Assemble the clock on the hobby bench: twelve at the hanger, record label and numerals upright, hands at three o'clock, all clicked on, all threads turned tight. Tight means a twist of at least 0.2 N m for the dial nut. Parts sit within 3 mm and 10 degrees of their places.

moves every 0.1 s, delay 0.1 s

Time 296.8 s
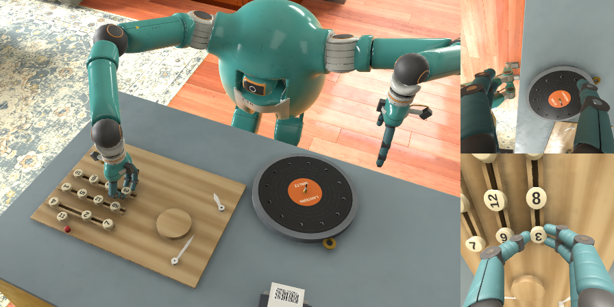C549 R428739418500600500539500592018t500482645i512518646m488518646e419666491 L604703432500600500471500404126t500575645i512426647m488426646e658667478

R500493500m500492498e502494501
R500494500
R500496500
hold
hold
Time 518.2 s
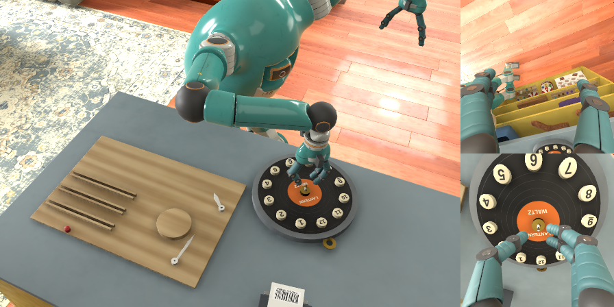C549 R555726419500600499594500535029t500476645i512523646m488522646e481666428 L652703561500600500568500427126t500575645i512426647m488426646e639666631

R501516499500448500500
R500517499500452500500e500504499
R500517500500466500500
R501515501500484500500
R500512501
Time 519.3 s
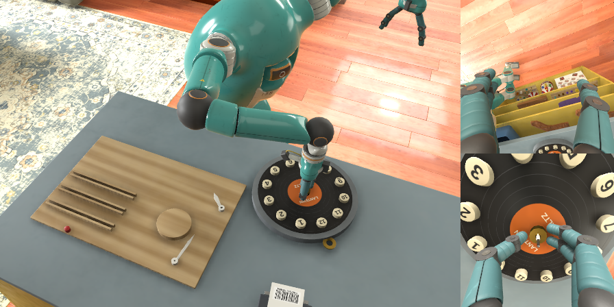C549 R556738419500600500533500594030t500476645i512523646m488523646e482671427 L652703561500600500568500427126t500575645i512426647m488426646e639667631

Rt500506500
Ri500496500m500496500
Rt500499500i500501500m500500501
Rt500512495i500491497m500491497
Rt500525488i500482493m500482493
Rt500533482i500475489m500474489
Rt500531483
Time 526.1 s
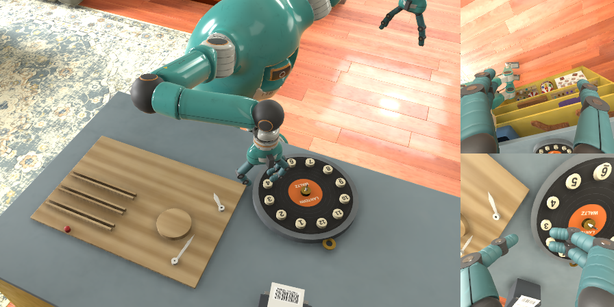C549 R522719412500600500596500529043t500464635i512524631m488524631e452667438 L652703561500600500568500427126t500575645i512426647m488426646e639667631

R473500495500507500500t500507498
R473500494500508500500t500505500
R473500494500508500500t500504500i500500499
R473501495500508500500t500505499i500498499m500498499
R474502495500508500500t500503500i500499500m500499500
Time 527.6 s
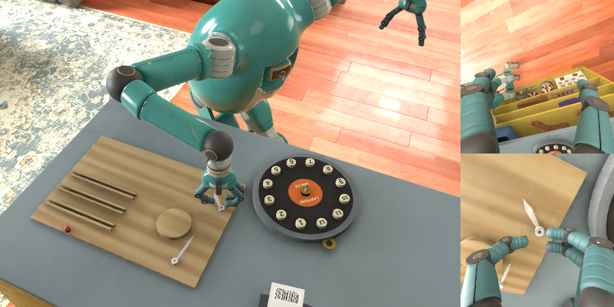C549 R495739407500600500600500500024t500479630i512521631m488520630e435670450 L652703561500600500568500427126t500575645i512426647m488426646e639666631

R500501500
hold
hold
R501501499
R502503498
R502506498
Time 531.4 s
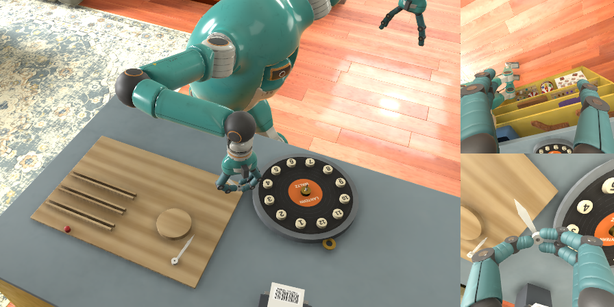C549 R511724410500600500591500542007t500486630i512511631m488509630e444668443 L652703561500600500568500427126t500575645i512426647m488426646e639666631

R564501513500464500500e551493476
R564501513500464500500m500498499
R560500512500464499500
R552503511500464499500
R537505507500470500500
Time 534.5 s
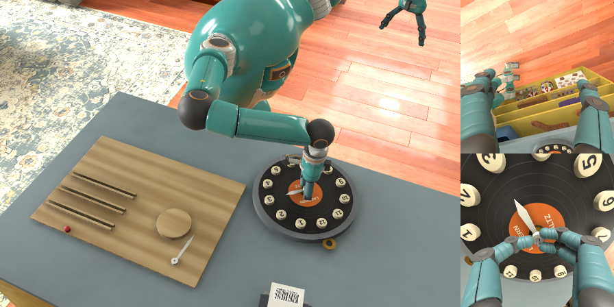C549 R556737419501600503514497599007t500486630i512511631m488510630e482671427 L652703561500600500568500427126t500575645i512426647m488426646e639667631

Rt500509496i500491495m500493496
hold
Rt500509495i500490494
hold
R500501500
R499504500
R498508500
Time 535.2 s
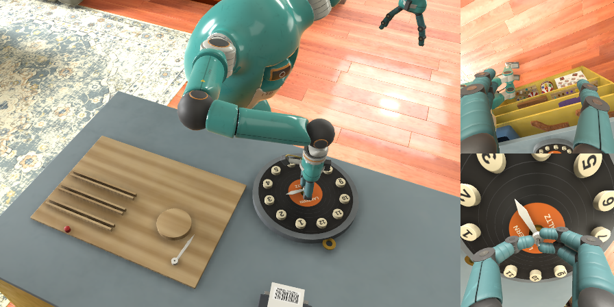C549 R556737419501600503514497599006t500487630i512511631m488508630e482671427 L652703561500600500568500427126t500575645i512426647m488426646e639667631

R497512500
R497516499t500510494i500489494m500493496e499500500
R496517499t500512493m500492497e498501500
R496517499t500513493i500488496m500492497
R496517499
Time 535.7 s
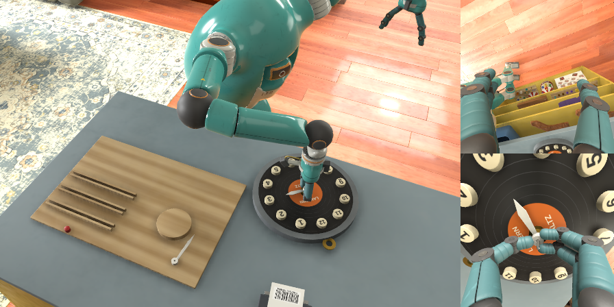C549 R556739419503600502514497599006t500486628i512512629m488507628e482670427 L652703562500600500568500427126t500575645i512426647m488426646e639666631

R496516499501500501500
R497512500501496501500
R498507500501493501500
R498503500501494501500
R499500500
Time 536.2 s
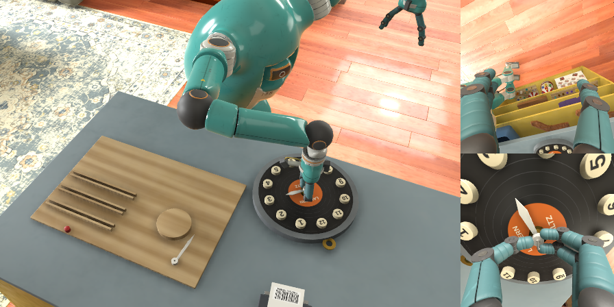C549 R556739419502600503508497600005t500487628i512512630m488507628e482671427 L652704561500600500568500427126t500575645i512426647m488426646e639667631

hold
R499501500
hold
Ri500487493
Rt500509495i500490495m500494497
Rt500503498i500496498m500498499
Rt500499500i500501500m500501500
Rt500498500i500502500m500502500
Rt500497500i500504500m500503500
Rt500496500i500505500m500504500
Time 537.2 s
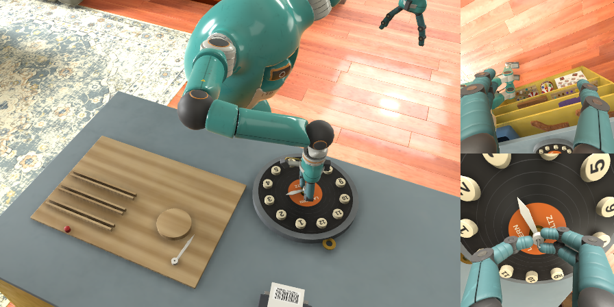C549 R556738419502600503507497600008t500485629i512513631m488509629e482671427 L652703561500600500568500427126t500575645i512426647m488426646e639667631

Rt500494501i500505500m500509501
Rt500497500m500511502
Rt500499500i500501499
Rm500503501
R500499500m500499500
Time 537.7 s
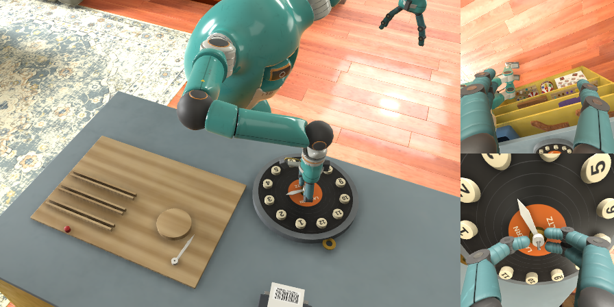C549 R556739419502600503507497600021t500481629i512518631m488519630e482671427 L652703561500600500568500427126t500575645i512426647m488426646e639667631

R501494500
R501488500m500499500
R501483500
R500480500
R500485500
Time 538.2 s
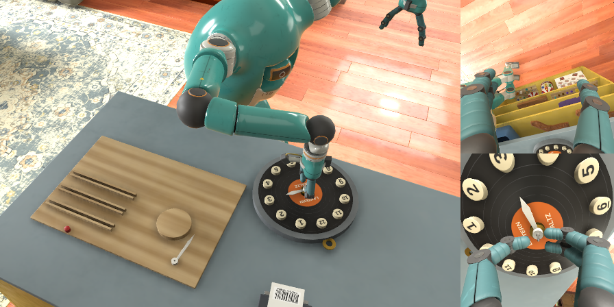C549 R556733419502600503507497600020t500481629i512518630m488518630e482670427 L652703561500600500568500427126t500575645i512426647m488426646e639667631

R500493500
hold
hold
hold
R497494498500496500500t500498500i500503500m500502500
R491487495500491500500
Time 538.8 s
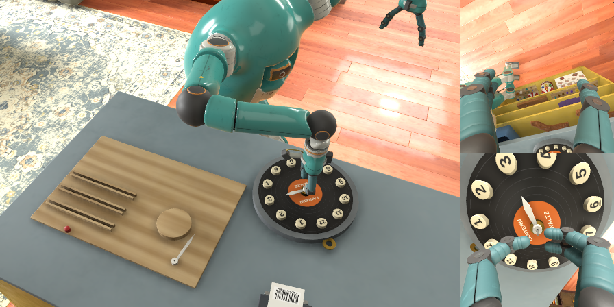C549 R556730419502600503507497600020t500481629i512518630m488518630e482668428 L652703561500600500568500427126t500575645i512426647m488426646e639667631

R478482487499485500500
R464482478499479500500
R452489471500476501500
R446497468500475501500
R444501467499475500500
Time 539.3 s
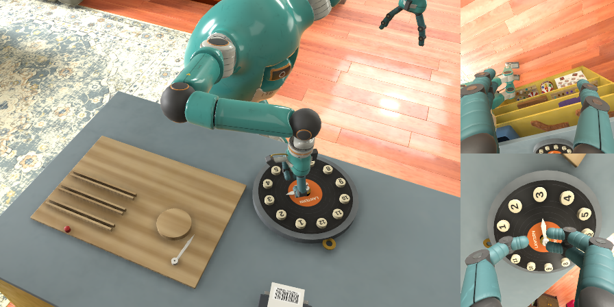C549 R542723410500600503476497597024t500479629i512521630m488520630e470668430 L652703561500600500568500427126t500575645i512426647m488426646e639667631

R443501466499475500500
R443500466499475500500
R443500466500475500500
R443500466499475500500
R443500466499474500500
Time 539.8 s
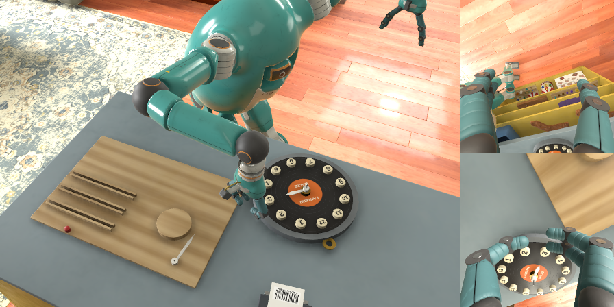C549 R511723392500600502436498577024t500479629i512521631m488520630e453670437 L652703561500600500568500427126t500575645i512426647m488426646e639667631

R444500466499474500500
R444501467499475500500
R445501467499475500500
R448502469499475500500
R460507476499476500500
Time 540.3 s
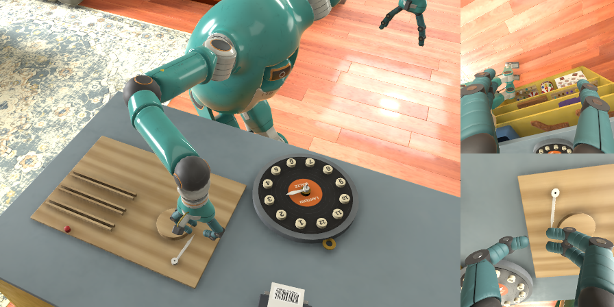C549 R481723374501600501408500540024t500479629i512521630m488520630e448670440 L652703561500600500568500427126t500575645i512426647m488426646e639667631

R473513484499479501500e506501496
R486521491499487501500
R496527496499494500500
R499530500
R500526500
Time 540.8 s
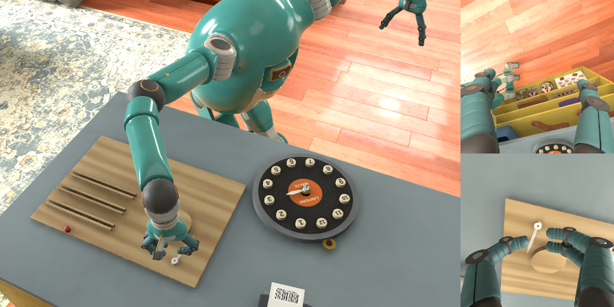C549 R468734366501600500401501511024t500479629i512521631m488520630e450672438 L652703561500600500568500427126t500575645i512426647m488426646e639667631

R500517500
R501509500
hold
hold
hold
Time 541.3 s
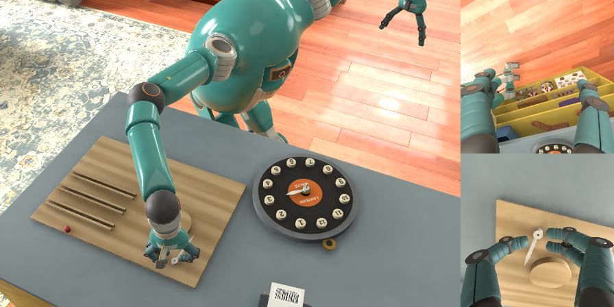C549 R468740366501600500401501511024t500479629i512521631m488520630e450673438 L652703561500600500568500427126t500575645i512426647m488426646e639667631

R500504502
R501508503
R500511502
R500512501
R500510500
R500507500
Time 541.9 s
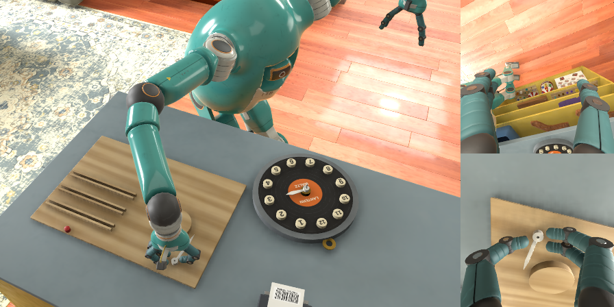C549 R468744366501600500401501511024t500479629i512521631m488520630e449674438 L652703561500600500568500427126t500575645i512426647m488426646e639667631

R500503500
hold
hold
Rt500506500i500495500m500495500
R500500500
Ri500495500m500495500
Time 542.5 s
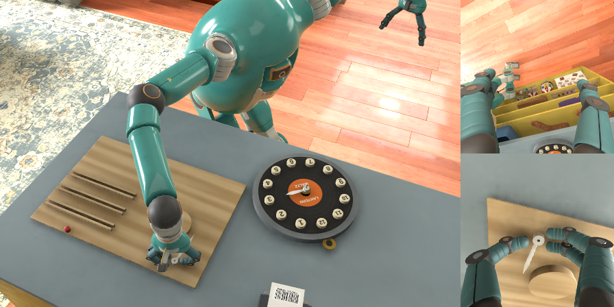C549 R468746366501600500401501511022t500480629i512520630m488519630e450674438 L652703561500600500568500427126t500575645i512426647m488426646e639667631

Rt500503500i500495500m500495500
Ri500495500m500495500
Rt500502500i500495500m500495500
Rt500503500i500495500m500495500
Rt500499500i500495500m500500501
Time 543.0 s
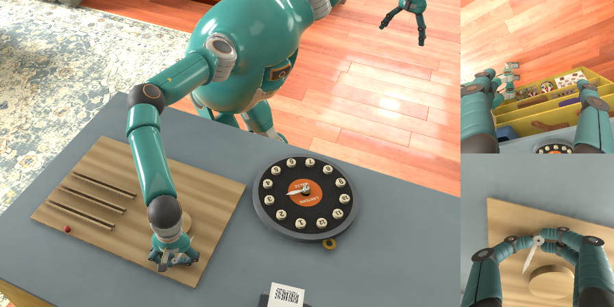C549 R468746366501600500401501511009t500486629i512512631m488512631e450674438 L652703561500600500568500427126t500575645i512426647m488426646e639667631

Rt500501499i500499499m500499499
Rt500502498i500499498m500498498
R500500500m500499498
R500497500t500503499i500498499m500498499
R500493500
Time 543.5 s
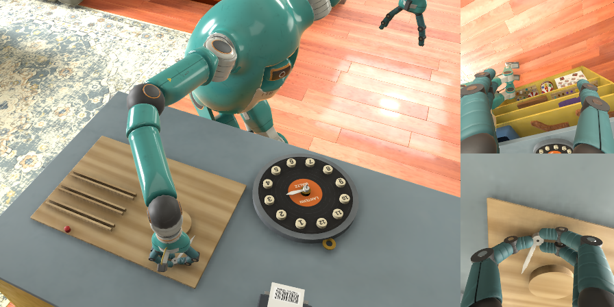C549 R468746366501600500401501511008t500486629i512511630m488511630e450674438 L652703561500600500568500427126t500575645i512426647m488426646e639667631

R500489500
R500480500500501500500
R501467500500503500500
R508459504500510500500
R517458510501521500500
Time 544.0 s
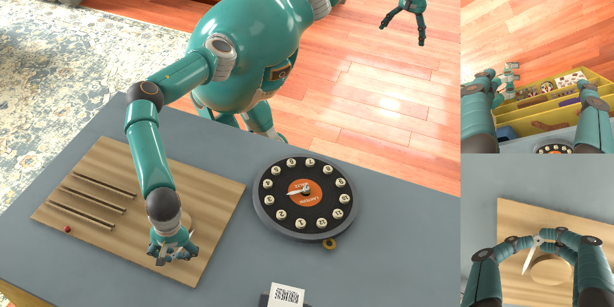C549 R468737366501600500401501513007t500486629i512511631m488511631e449672439 L652703561500600500568500427126t500575645i512426647m488426646e639667631

R529467517501529500500
R540482524500532500500i500497499m500497499
R546494528500533500500t500503499
R548498529500534500500
R550500529501535500500i500497498
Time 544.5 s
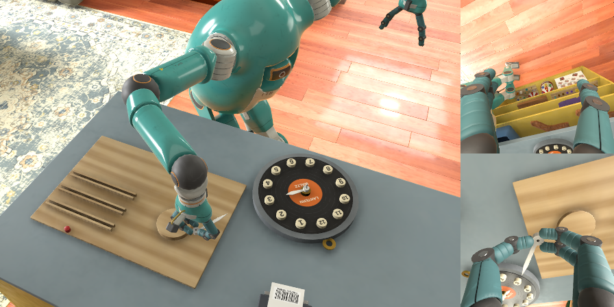C549 R485722377501600500419501559007t500486629i512511631m488511631e447670441 L652703561500600500568500427126t500575645i512426647m488426646e639667631

R550500529501534500500m500497498
R549501529501534500500
R549500529500534499500e516495492
R549500529500535499500
R550499529500535499500
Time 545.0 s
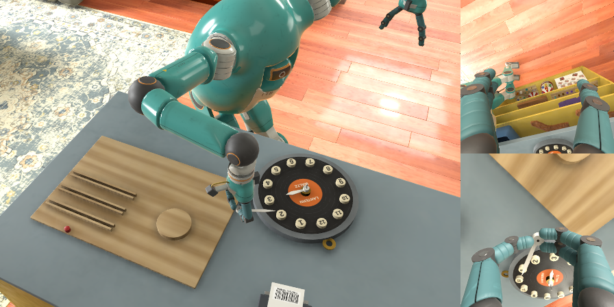C549 R511723392500600500469500595007t500487629i512511631m488511631e452669438 L652703561500600500568500427126t500575645i512426647m488426646e639667631

R549501529501534500500
R549500529501534500500
R549500529500534500500
R549500530500534499500
R546501527500534499500
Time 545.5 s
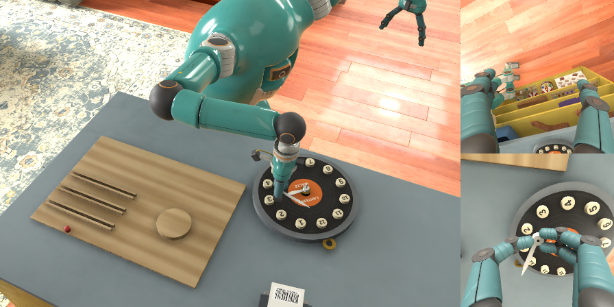C549 R538722408499600500531500595007t500487629i512511631m488511631e467667431 L652703561500600500568500427126t500575645i512426647m488426646e639667631

R539503523500534500500e533496494
R528506516500529500500e524496497
R515508509500520499500
R505510504501511499500
R501510501
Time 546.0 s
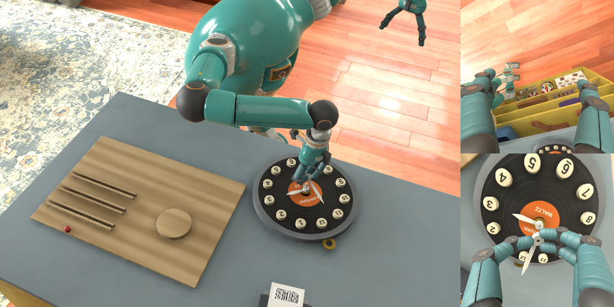C549 R556724419500600499575500566007t500487629i512511631m488511631e482666428 L652704561500600500568501427126t500575645i512426647m488426646e639667631

R500510500
R500509500
R500506500
R500504500
hold
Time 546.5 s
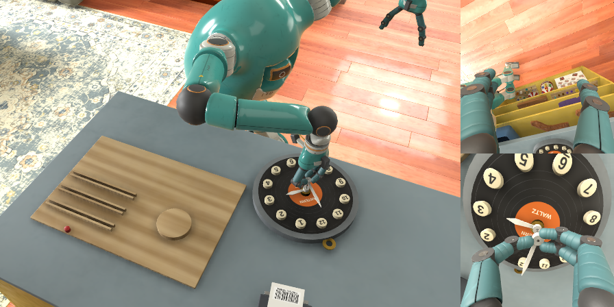C549 R556729419500600500577500563007t500487629i512511631m488511631e482668428 L652703561500600500568500427126t500575645i512426647m488426646e639667631

hold
hold
R499503499501499498500
R499505499503499497500
R499506499
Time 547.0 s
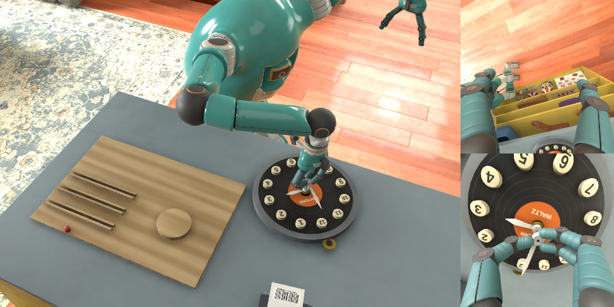C549 R556731419502600501577498564007t500487629i512511631m488511631e481668428 L652703561500600500568500427126t500575645i512426647m488426646e639667631

R500505500501500499500
R500505500
R500504500
hold
hold
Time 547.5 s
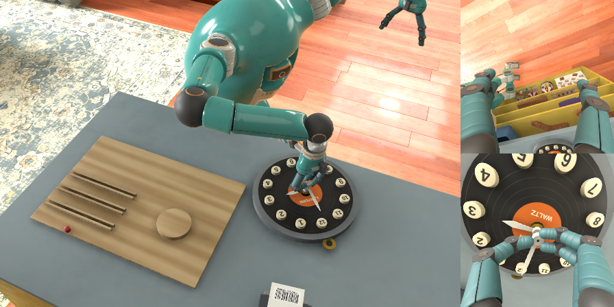C549 R556733419503600503577495564007t500487629i512511631m488511631e480669428 L652703561500600500568500427126t500575645i512426647m488426646e639667631

hold
R500504500
R500507500
R500507500
R500504500
hold
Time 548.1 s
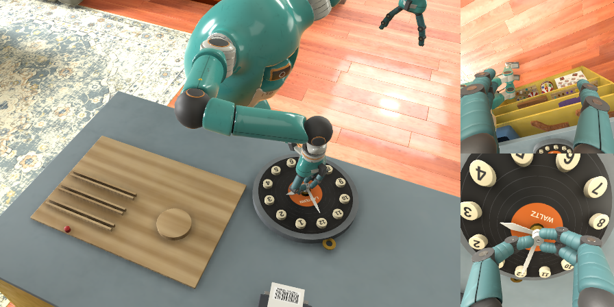C549 R556735419503600503577495564007t500487629i512511631m488511631e480670427 L652703561500600500568500427126t500575645i512426647m488426646e639667631

hold
Rt500503499i500496498m500496498
Rt500507497i500492496m500492496
Rt500511494i500489494m500489494
hold
Rt500512493i500489493
hold
R500501500
R499505500
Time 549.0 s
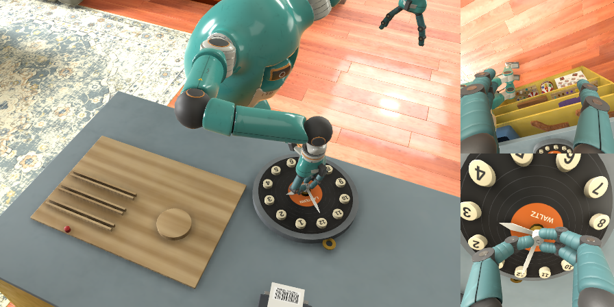C549 R556735419503600503577495564006t500487629i512510631m488510631e480670427 L652703561500600500568500427126t500575645i512426647m488426646e639667631

R498509500
R497513500
R497517499
R496519499
R495519499
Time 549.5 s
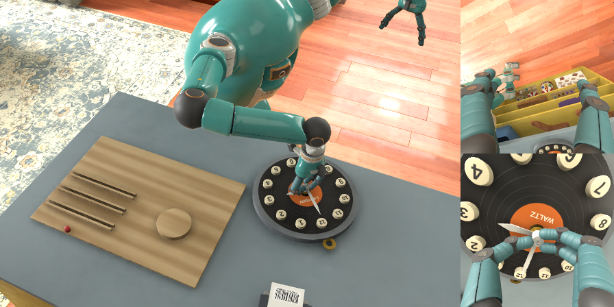C549 R556736419505600503576495564007t500486628i512511629m488510629e480671427 L652703562500600500568500427126t500575645i512426647m488426646e639667631

R495519499i500489496
hold
R496514499
R497509500
R498505500
R499503500
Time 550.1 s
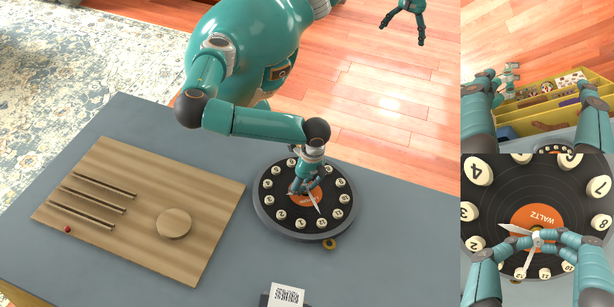C549 R556736419504600503577495564007t500487628i512511629m488511629e480671427 L652704561500600500568500427126t500575645i512426647m488426646e639667631

R499503500
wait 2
Rt500507497i500494498m500494498
Rt500500499i500499500m500499500
Rt500498500i500501500m500501500
Rt500497500i500503500m500503500
R499503500t500496500i500505500m500504500
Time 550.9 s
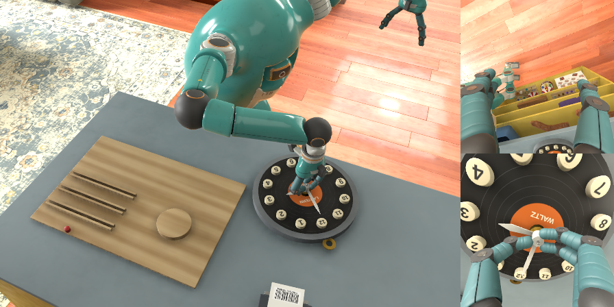C549 R556736419504600503577495564009t500485628i512511630m488511630e480671427 L652703561500600500568500427126t500575645i512426647m488426646e639667631

Rt500495500i500506500m500506500
Rt500497500m500506500
Rt500499501m500504501
Ri500502501
hold
R500497500
